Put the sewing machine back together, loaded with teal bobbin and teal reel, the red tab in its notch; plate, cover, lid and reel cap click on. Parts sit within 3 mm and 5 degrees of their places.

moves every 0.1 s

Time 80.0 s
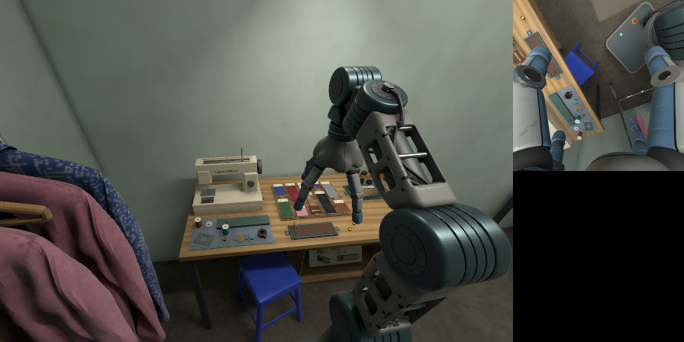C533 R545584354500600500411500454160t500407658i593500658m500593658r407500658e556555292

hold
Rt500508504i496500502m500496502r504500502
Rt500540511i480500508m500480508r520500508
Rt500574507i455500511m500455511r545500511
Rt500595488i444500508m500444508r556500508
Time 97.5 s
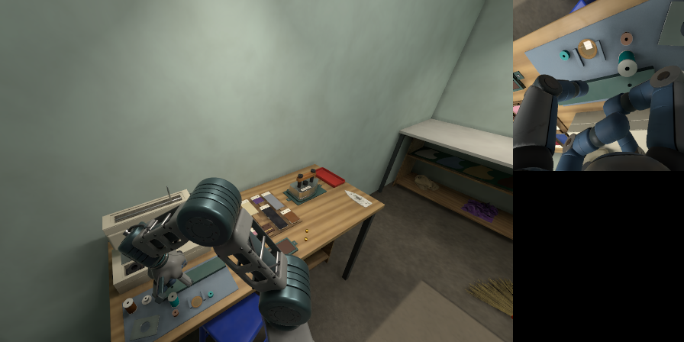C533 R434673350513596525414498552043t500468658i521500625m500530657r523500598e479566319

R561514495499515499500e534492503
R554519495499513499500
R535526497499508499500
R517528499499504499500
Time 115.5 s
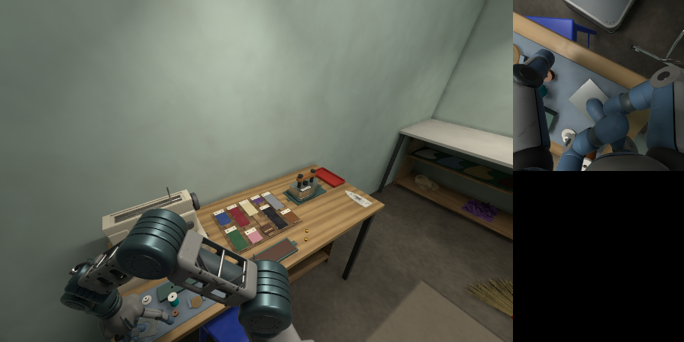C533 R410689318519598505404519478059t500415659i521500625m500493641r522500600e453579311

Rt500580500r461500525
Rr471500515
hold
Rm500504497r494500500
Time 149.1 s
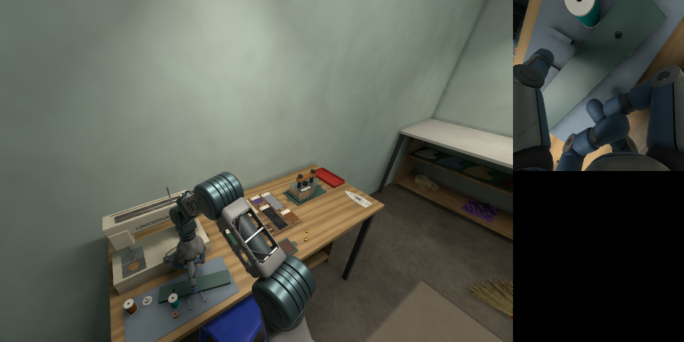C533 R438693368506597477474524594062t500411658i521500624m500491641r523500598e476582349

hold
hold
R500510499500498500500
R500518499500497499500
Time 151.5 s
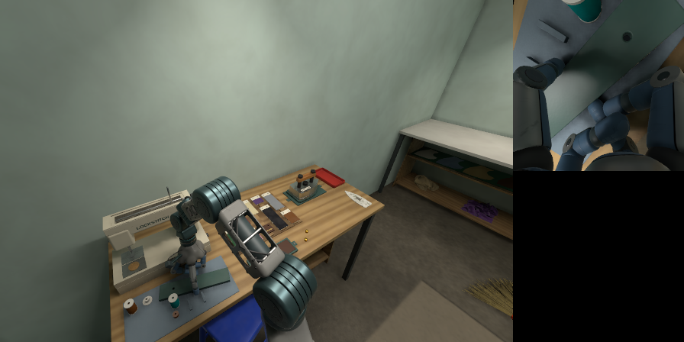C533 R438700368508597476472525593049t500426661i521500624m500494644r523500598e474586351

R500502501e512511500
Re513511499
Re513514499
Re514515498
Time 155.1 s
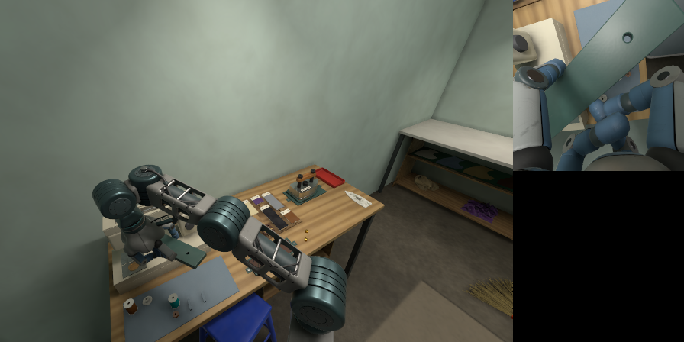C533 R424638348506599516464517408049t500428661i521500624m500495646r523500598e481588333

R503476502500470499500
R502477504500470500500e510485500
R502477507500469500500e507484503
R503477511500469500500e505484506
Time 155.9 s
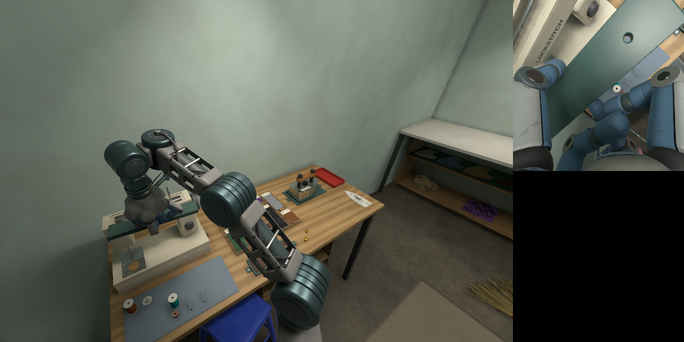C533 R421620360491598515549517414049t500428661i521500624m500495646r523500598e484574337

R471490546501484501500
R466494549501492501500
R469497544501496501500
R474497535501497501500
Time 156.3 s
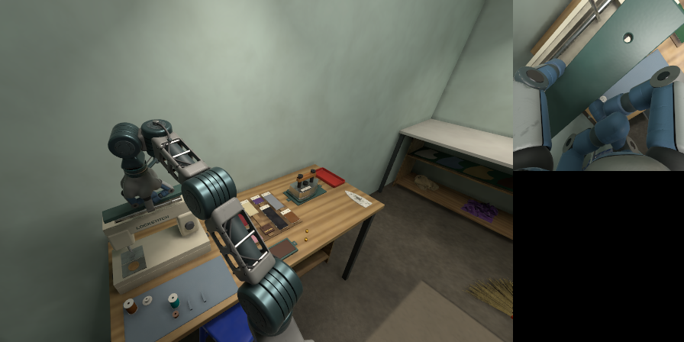C533 R409618379489599513559517421049t500428661i521500624m500495646r523500598e473573342

R486497521
hold
hold
hold
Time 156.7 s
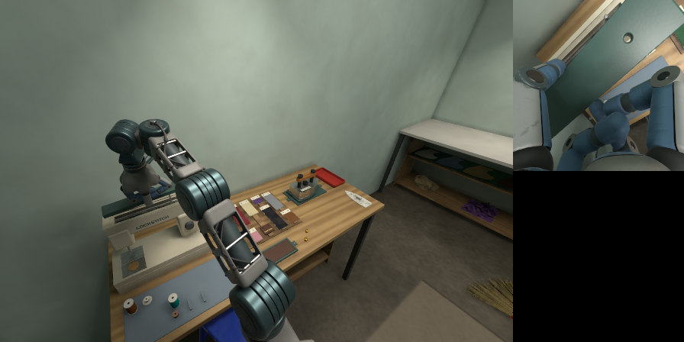C533 R407617382488598514560518422049t500428661i521500624m500496646r523500598e469574341

R499499500501500500500
hold
R497500505501501500500
R490501513502504501500
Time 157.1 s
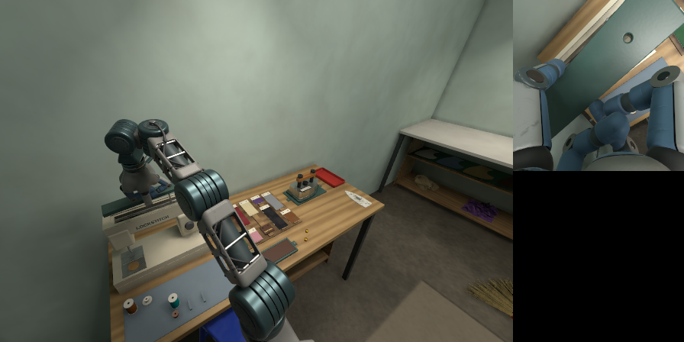C533 R405617384489598515559519421049t500428661i521500624m500496646r523500598e468575342

R485502518502506501500
R484502519502506501500
R489500514502504501500
R495499507502502501500
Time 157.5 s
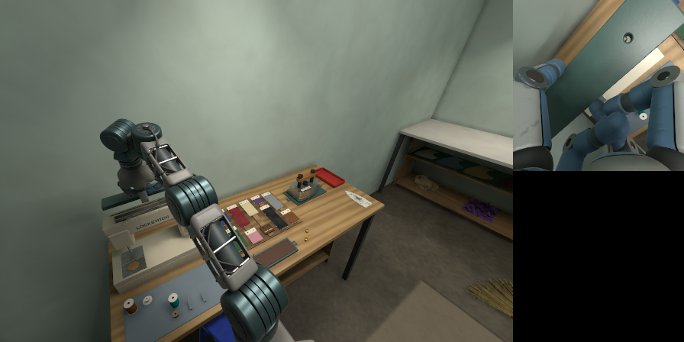C533 R400618390489598518553521418049t500428661i521500624m500496646r523500598e461580343

hold
hold
hold
R499501500
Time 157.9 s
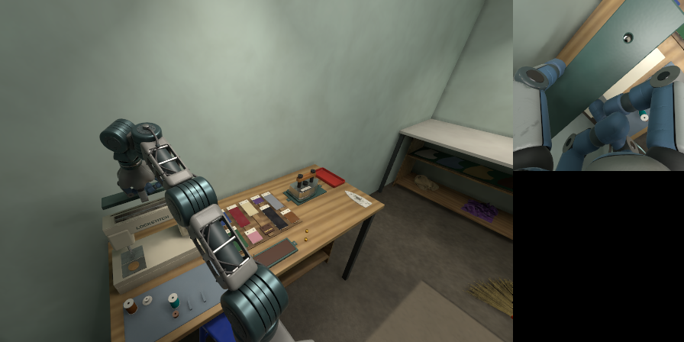C533 R400618391488598519553522418049t500428661i521500624m500496646r523500598e461581343

R499503500
R499505500
R499505500
R500506500499500500500
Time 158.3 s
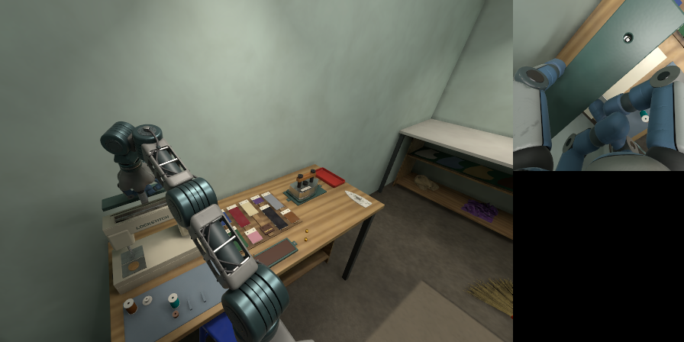C533 R400620391488598519553522418049t500428661i521500624m500496646r523500598e460583344

R500509500
R500514500
R500518500
R501519500
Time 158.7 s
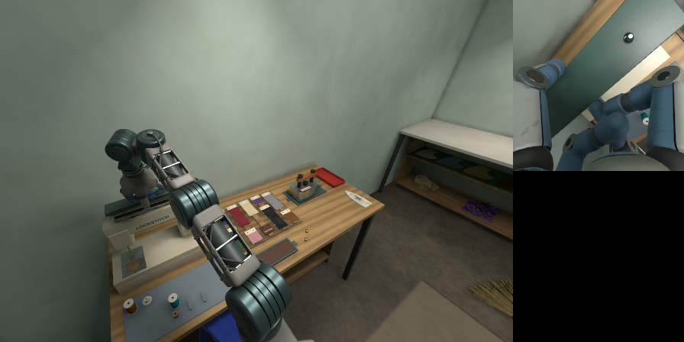C533 R399626391488598518553522418049t500428661i521500624m500496646r523500598e460586347

R501520500
R500519500
R500517500
R500510499
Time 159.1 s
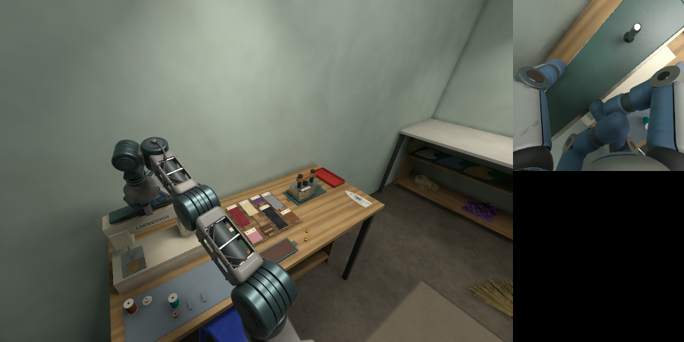C533 R400634391488598518553521418049t500428661i521500624m500496646r523500598e460593351

hold
hold
hold
R501502500
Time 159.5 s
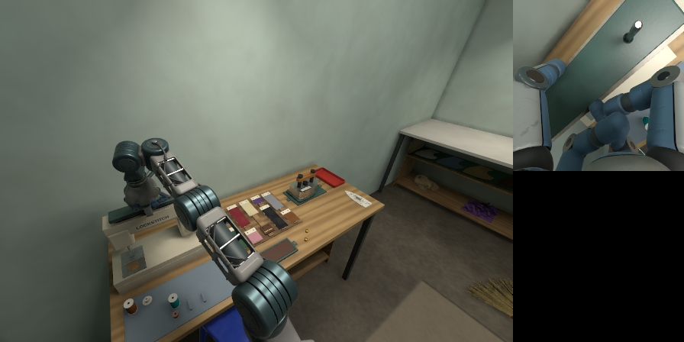C533 R400635390488598518553521418049t500428661i521500624m500496646r523500598e460594351

R501504500
R501504500
R500503501
R500502500
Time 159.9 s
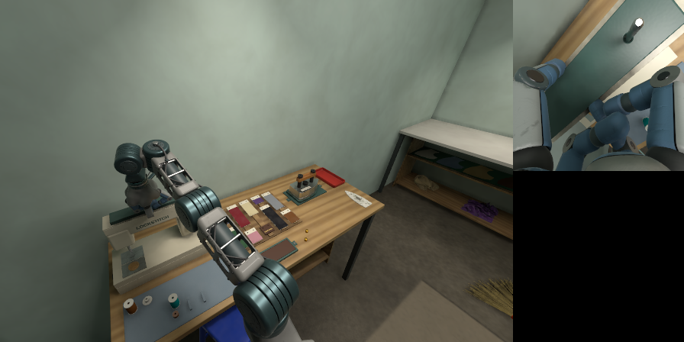C533 R400636391488598518553521418049t500428661i521500624m500496646r523500598e461595352

hold
hold
Rt500502502m500494493
Rt500497503m500491490
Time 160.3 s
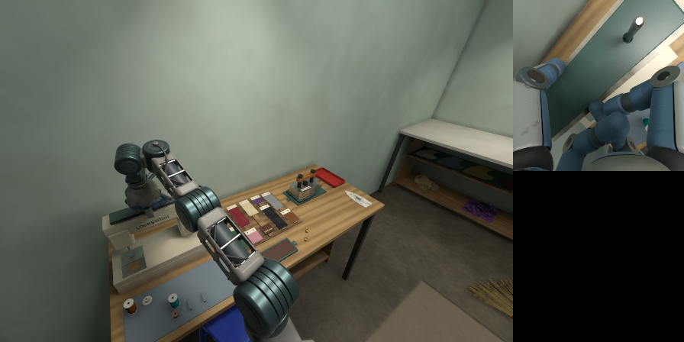C533 R400636390488598518553521418051t500426662i521500624m500496645r523500598e461595352

Rt500503505m500489488
Rt500504504m500487486
Rt500495500m500486484
R500501501t500489497m500484484
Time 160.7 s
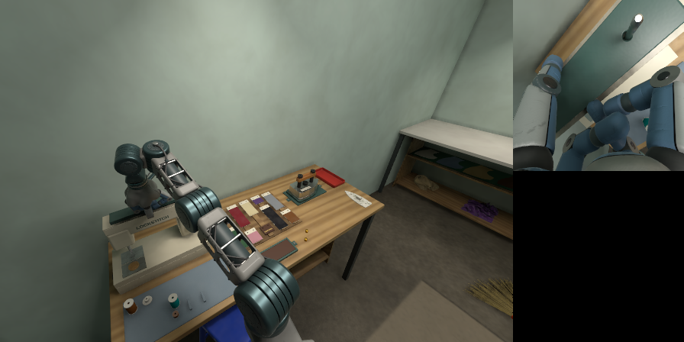C533 R400636390488598518553522418052t500420664i521500624m500491639r523500598e460596352

Rt500486495m500484485
Rt500500498m500501504
Rm500503507
Rt500505501m500504507
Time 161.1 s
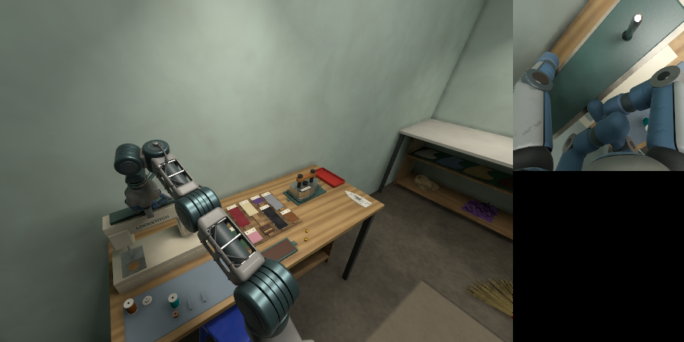C533 R400636390488598518553522418058t500417662i521500624m500495645r523500598e461595352

hold
Rm500496497
Rm500492492
R502501497m500491490
R505498494m500491489
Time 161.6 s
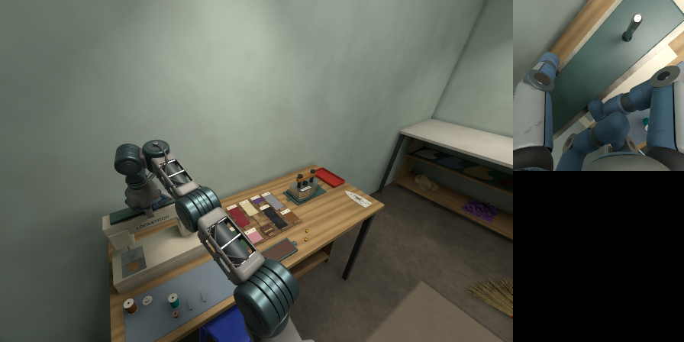C533 R400636390488598518553521418058t500417662i521500624m500494645r523500598e461595352

R504493496m500492489
R501489499t500498499m500498496
R499487501t500494497m500503503
R499488501t500492496m500505506
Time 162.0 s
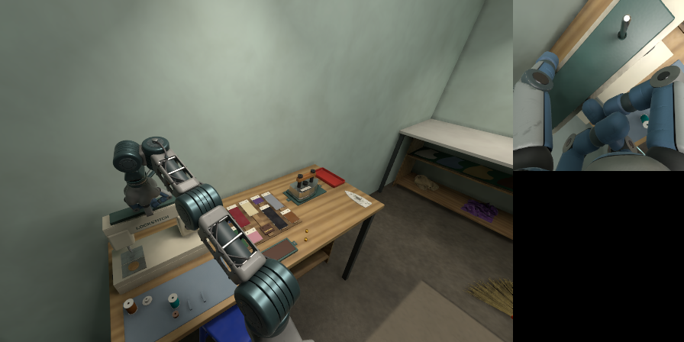C533 R401633389488598518553521418051t500416662i521500624m500486634r523500598e462591351

R500492501t500493497m500504506
hold
Rt500497499m500502502
hold
R500500500t500506500
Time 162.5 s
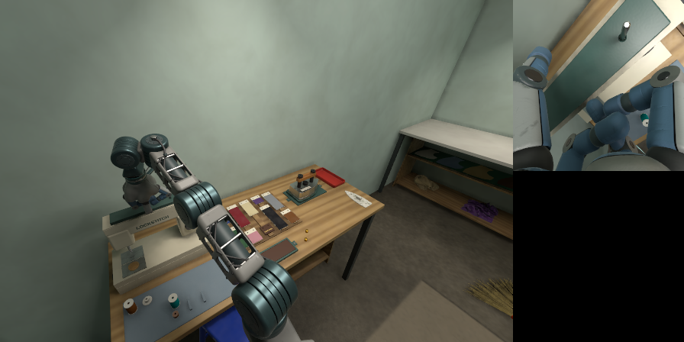C533 R401630389488598518553521418065t500407658i521500624m500491641r523500598e462590350

Rt500519503
Rt500546505
Rt500546501
Rt500537496
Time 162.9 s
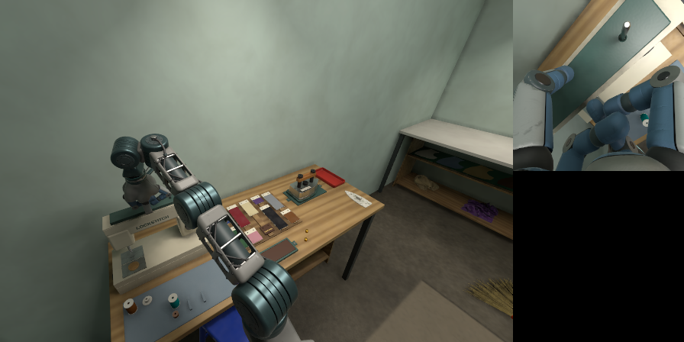C533 R401631389488598518553521418023t500449663i521500624m500492641r523500598e462590350

Rt500518495
hold
hold
hold
hold
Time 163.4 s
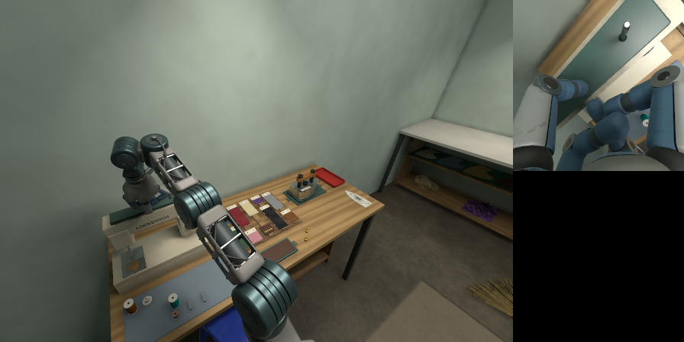C533 R401631389488598518553521418006t500467658i521500624m500492641r523500598e462590350

R497502504499504504500
R494505508498508507500
R496508507498506505500
R499508502
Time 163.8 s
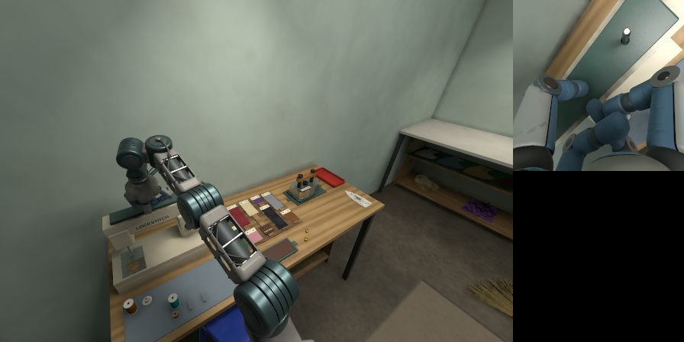C533 R399632391483597517545523414005t500467658i521500624m500492641r523500598e462592352

R499510499
R499512500500500500500t500501500
R499512500
Rt500502501
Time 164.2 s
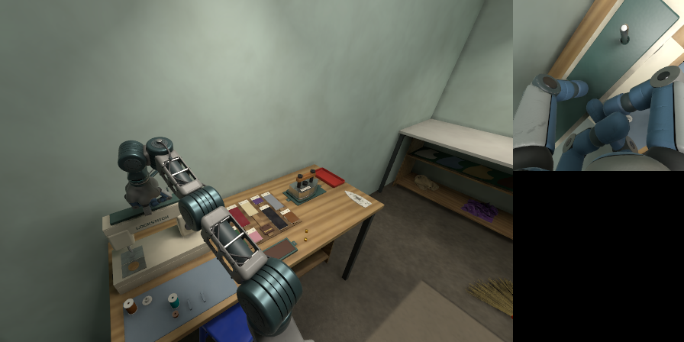C533 R399633392482596520544526414005t500467657i521500624m500492641r523500598e462595353

hold
Rt500502502
R500509500
R503499497t500501501
R506488492496500498500
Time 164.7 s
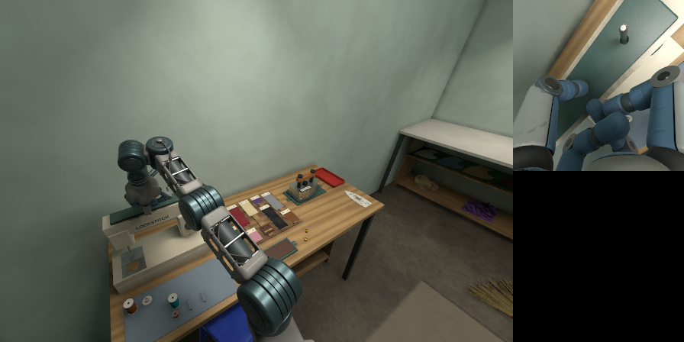C533 R399632391482597519544525414006t500467659i521500624m500492641r523500598e463594353

R510477478493504501500t500501498e519464487
R512472463490509504500
R507479457485516506500t500499499
R497489456481522507500
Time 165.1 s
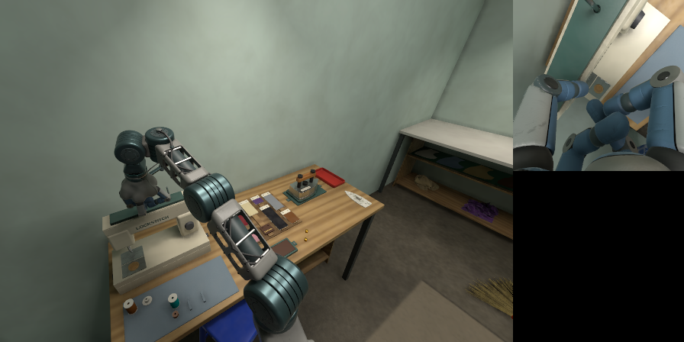C533 R402623378479597508532515406005t500468657i521500624m500492641r523500598e471579346

R496496458481526507500
R502500465484527506500e528484486
R508505475489523505500e534492488
R510510482494518504500e534494486
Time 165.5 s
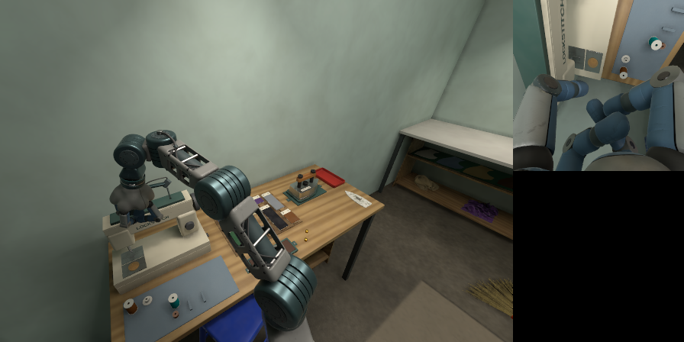C533 R402623363471596496495494400005t500468657i521500624m500492641r523500598e482571339

R511512485497515502500e531495483
R512516485498515502500e529492480
R516529483502517502500e530486471
R522541480505518502500e531484467
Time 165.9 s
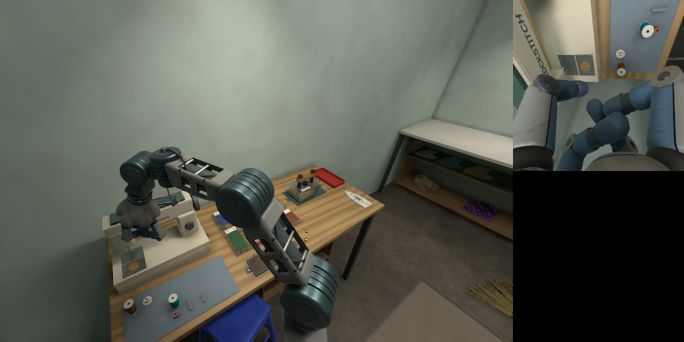C533 R407632356468595500472491404005t500468657i521500624m500492641r523500598e495568330

R526548478508520502500
R527552478509521503500
R527554477509522504500
R527554476508521505500
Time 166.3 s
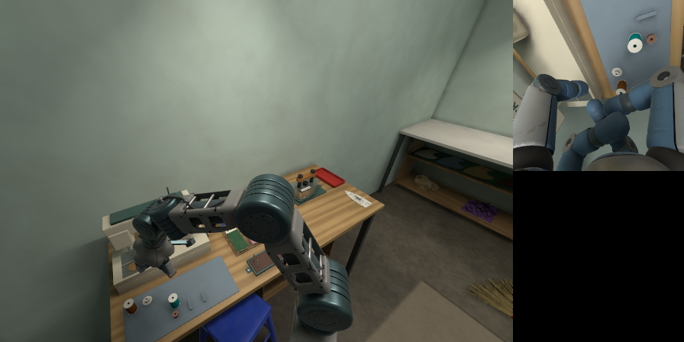C533 R419653347466592521445499416005t500468657i521500624m500492641r523500598e504564317

R524554478507519506500
R520554481505516506500e487515480
R512547488503510504500
R506537494502504502500
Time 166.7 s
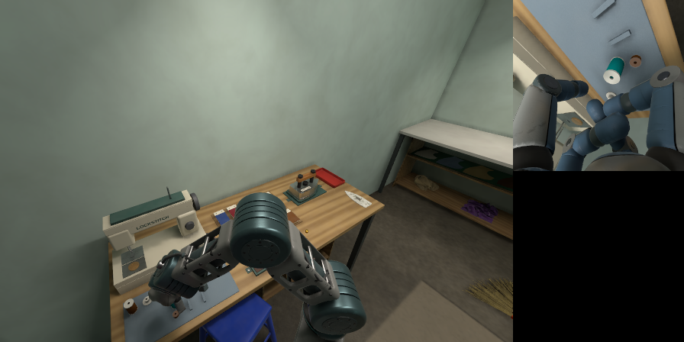C533 R427675340466587536428500431005t500468657i521500624m500492641r523500598e500569310

R502522498
R500508499500500500500
hold
R500500500
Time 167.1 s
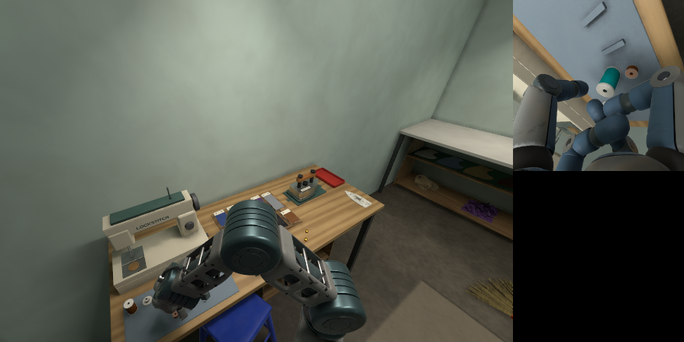C533 R428680340466586537427500432005t500468657i521500624m500492641r523500598e497571309

Rt500502500m500508509
Rm500521513
Rm500518509
Rm500515505
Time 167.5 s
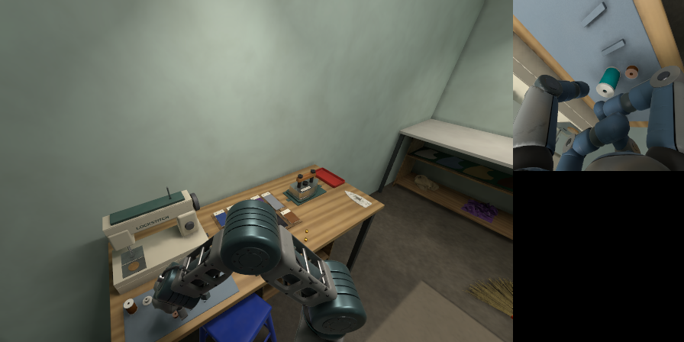C533 R428681340466587537427500432015t500469657i521500624m500504651r523500598e497571309

Rm500516504
Rm500517504
Rm500516504
Rm500510502
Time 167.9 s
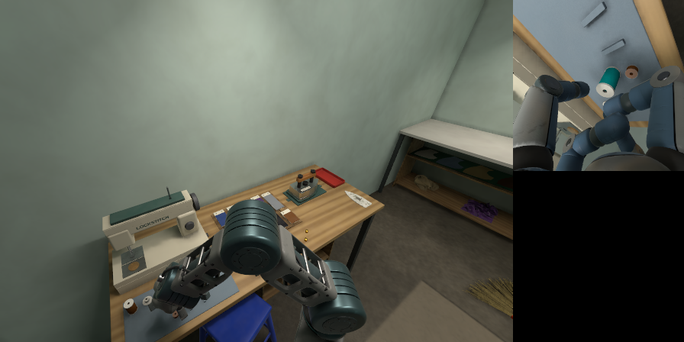C533 R428681340466587537427500432037t500470657i521500624m500525656r523500598e497571309

hold
hold
R500507499
R500515499500501500500
